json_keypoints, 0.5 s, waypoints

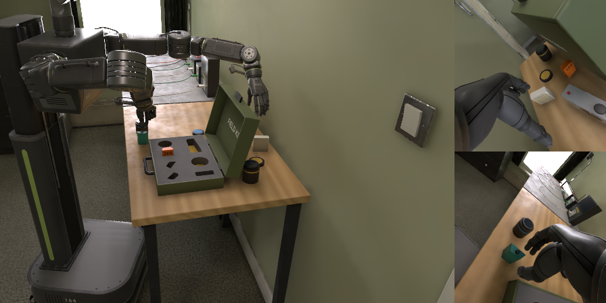R 281 32 886, -1 -1 -100, -13 99 -1, 29, tips 13 18 104, 20 60 105, 5 60 105, -9 34 55, -18 33 50. L 685 135 942, 0 0 -100, -39 92 0, 81, tips 13 10 103, 18 -89 104, 3 -90 105, -11 -90 102, -24 -88 86. Base. Camera 655 -1183 1485, -4 87 -49, 100 7 4
{"right": {"points": [281.4, 33.2, 1005.8, 284.0, 7.1, 886.1, 277.5, 56.1, 885.5], "thumb": [12.6, 18.2, 104.3], "index": [19.8, 60.2, 105.2], "middle": [5.1, 60.1, 105.1], "ring": [-8.6, 33.6, 55.2], "little": [-17.9, 33.1, 49.5]}, "left": {"points": [685.9, 134.7, 1062.2, 666.0, 181.0, 942.2, 704.8, 88.2, 942.1], "thumb": [12.6, 10.4, 103.3], "index": [17.7, -89.0, 104.3], "middle": [3.3, -89.5, 105.2], "ring": [-10.5, -90.1, 102.1], "little": [-23.7, -87.9, 85.7]}, "base": [0.0, 0.0, 0.000]}

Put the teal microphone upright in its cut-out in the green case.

{"right": {"points": [267.0, 47.7, 986.3, 268.9, 23.1, 866.3, 264.2, 72.4, 866.3], "thumb": [12.6, 17.8, 104.4], "index": [19.9, 61.0, 105.3], "middle": [5.2, 60.9, 105.2], "ring": [-8.7, 33.6, 55.0], "little": [-18.0, 33.2, 49.2]}, "left": {"points": [686.2, 134.0, 1061.8, 666.3, 180.5, 941.9, 705.1, 87.6, 941.7]}}
